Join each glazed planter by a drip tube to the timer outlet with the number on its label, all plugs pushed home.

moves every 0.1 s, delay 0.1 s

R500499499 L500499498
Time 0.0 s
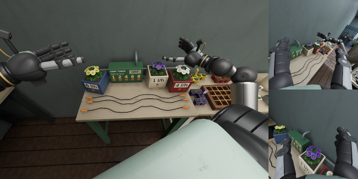C552 R556579379431507572570478568126t500425645i523574647m500574647r477574647e610617267 L452550322576507565564476427126t500576645i523426647m500426647r477426647e362530208 E474551

R500497499 L500497498
R500492498e500493501 L500492499e500493501
R500484498e499485500 L500485499e500485502
R500478498e500479500 L500479498e500479501
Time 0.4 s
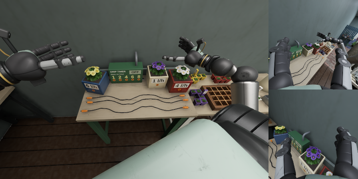C552 R556579379431508572570478568126t500425645i523574647m500574647r477574647e610617267 L452549322576507565564476427126t500576645i523426647m500426647r477426647e362530208 E474551

R500474499e502477503 L500474498e500477500
R500474499e502477503 L500474498e500478500
R500477499e500479501 L500478499e500479501
R500478498e500479501 L500479499e500479501
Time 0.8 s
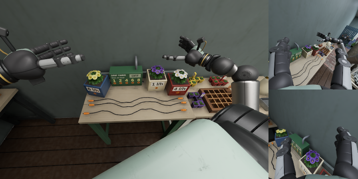C551 R556578379431508572570478568126t500425645i523574647m500574647r477574647e611617268 L452548322576507565564476427126t500576645i523426647m500426647r477426647e362529208 E474551

R500479498e500480501 L500479499e500479501
R500479499e500480500 L500479498e500480501
R500479499e500480500 L500480498e500480501
R500479498e500480501 L500479498e500480501
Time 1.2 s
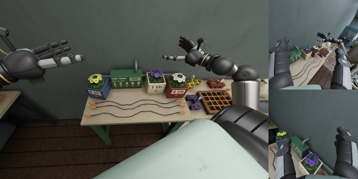C552 R556578379431508572570478568126t500425645i523574647m500574647r477574647e611616268 L452548322576507565564476427126t500576645i523426647m500426647r477426647e362529208 E474551

R500480498e500481500 L500480499e500480501
R500481499e499481500 L500481499e500480501
R500486499e498483498 L500486498e499482502
R500492499e498489498 L500492498e499489502
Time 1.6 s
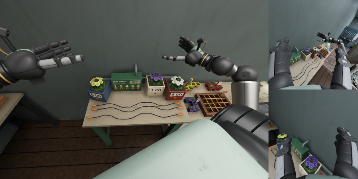C552 R556579379431508572570478568126t500425645i523574647m500574647r477574647e610617267 L452549322576508565564476427126t500576645i523426647m500426647r477426647e362529208 E474551

R500497498
hold
hold
hold
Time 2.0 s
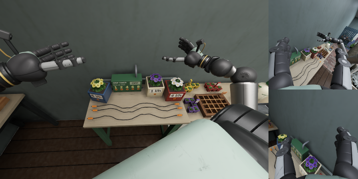C552 R556580379431508572570478568126t500425645i523574647m500574647r477574647e610617267 L452550322576507565564476427126t500576645i523426647m500426647r477426647e362530208 E474551

hold
B501500494
B503499481
B506498465
B509498451
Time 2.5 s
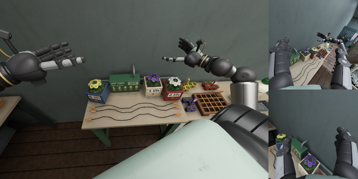C551 R556579379431508572570478568126t500425645i523574647m500574647r477574647e610617268 L452550322576507565564476427126t500576645i523426647m500426647r477426647e362530209 E474551

B511497441
B512497435
B512497432
B512497433
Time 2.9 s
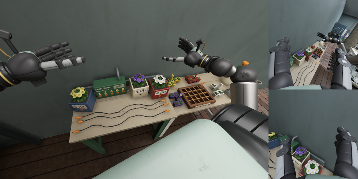C552 R556580379431508572570478568126t500425645i523574647m500574647r477574647e610617266 L452550322576508565564476427126t500576645i523426647m500426647r477426647e362530208 E474551

B511497441
B508497452
B505498467
B503499483
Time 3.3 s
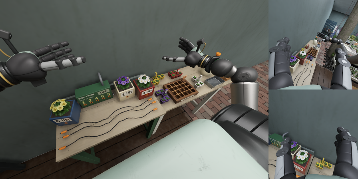C552 R556580379431508572570478568126t500425645i523574647m500574647r477574647e610617266 L452550322576508565564476427126t500576645i523426647m500426647r477426647e362530207 E474551

hold
hold
hold
hold
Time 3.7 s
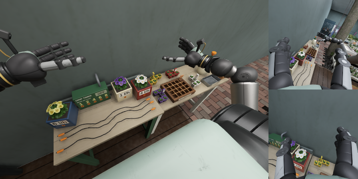C551 R556579379431508572570478568126t500425645i523574647m500574647r477574647e610617267 L452549322576507565564476427126t500576645i523426647m500426647r477426647e362530208 E474551

hold
hold
hold
hold
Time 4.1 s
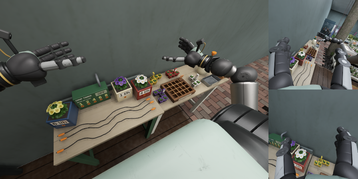C552 R556579379431508572570478568126t500425645i523574647m500574647r477574647e610617267 L452550322576507565564476427126t500576645i523426647m500426647r477426647e362530208 E474551

hold
E510501
E535504
E566508
E588510
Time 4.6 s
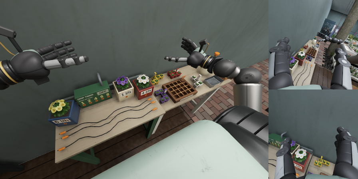C552 R567579375437508577575478563126t500425645i523574647m500574647r477574647e613617258 L459549326581507559559476423126t500576645i523426647m500426647r477426647e360530219 E478551

E588510
E567508
hold
hold
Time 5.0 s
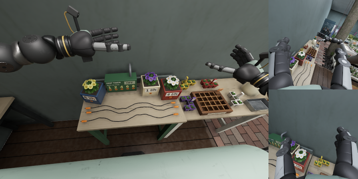C554 R612578344467508594592478534126t500425645i523574647m500574647r477574647e616616219 L494549334596507528529476407126t500576645i523426647m500426647r477426647e365529267 E498554

hold
hold
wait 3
Lt500502499i500498499m500498499r500498499
Lt500510494i500490495m500490495r500490495
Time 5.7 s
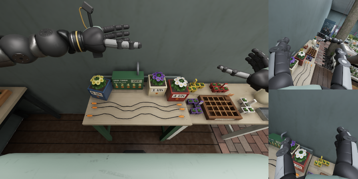C555 R616578340470508595593478531126t500425645i523574647m500574647r477574647e616616216 L498548335597507525526476406126t500576645i523426646m500426646r477426646e367529272 E500554

Lt500519488i500480489m500480489r500480489
Lt500524482i500476484m500476484r500476484
Lt500520484i500480486m500480486r500480486
hold
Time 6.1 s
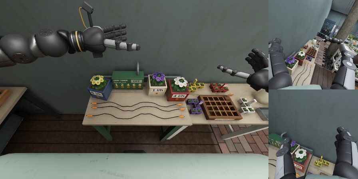C555 R616578340470508595593478531126t500425645i523574647m500574647r477574647e616616216 L498548335597507525526476406126t500596631i523403633m500403633r477403633e367529272 E500554

hold
hold
hold
Ri500503499r500503499
Ri500511495r500511495
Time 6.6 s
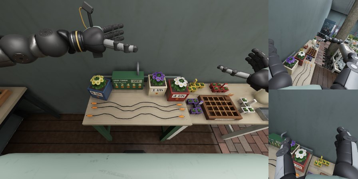C555 R616578340470508595593478531126t500425645i523574647m500574647r477574647e616616216 L498548335597507525526476406126t500603625i523398629m500398629r477398629e367529272 E500554

Ri500517491r500517491
Ri500521487r500521487
Ri500517489r500517489
Ri500512492r500512492
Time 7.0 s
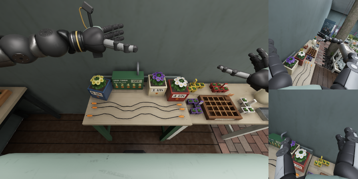C555 R616578340470508595593478531126t500424645i523595635m500574647r477595635e616616216 L498548335597507525526476406126t500603625i523398629m500398629r477398629e367529272 E500554

Ri500508494r500508494
hold
Lt500499501i500501500m500501500r500501500
R495501500501498497500t500504500m500496500 L498503501496499500500t500495504i500505503m500505503r500505503
R489505502501496493500t500507500m500493500 L497509506489497500500t500492507i500508505m500508505r500508505e498507502
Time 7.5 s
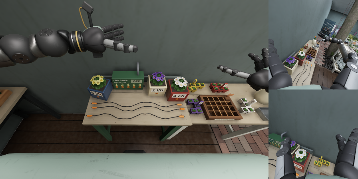C555 R616578340470508595592478531126t500424645i523602629m500574647r477602629e616616216 L498549335597508525526475407126t500602625i523398629m500398629r477398629e367529272 E500554

R481510505502493489500t500510500m500490500 L494515511482494500500t500489509i500510506m500510506r500510506e499509503
R474514506503490484500t500511500m500490500 L492520514476491499500t500495504i500506503m500506503r500506503e501504503
R471516506503488481500t500509500m500490500 L491523515472490499500t500495504i500505503m500505503r500505503e501502503
R469517505504487479500t500508500m500489500 L490524516471489499500t500496503i500504503m500504503r500504503e500507504
